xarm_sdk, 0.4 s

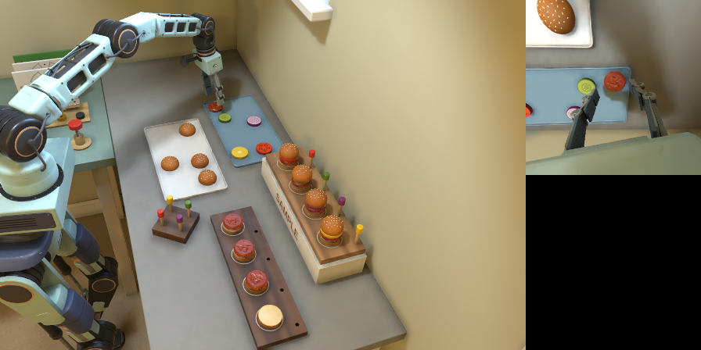R 525 533 70, 13 6 -99, -45 89 0, 67. Base. Camera 426 -918 1044, 15 71 -69, 99 -16 4
arm.set_servo_cartesian([524.8, 532.8, 70.5, -179.8, 7.9, -153.2])
arm.set_gripper_position(414)
base.move(0.0, 0.0, 0.0)

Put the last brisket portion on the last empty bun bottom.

arm.set_servo_cartesian([525.7, 538.6, 66.4, -180.2, 8.3, -153.3])
base.move(0.0, -0.1, 0.0)
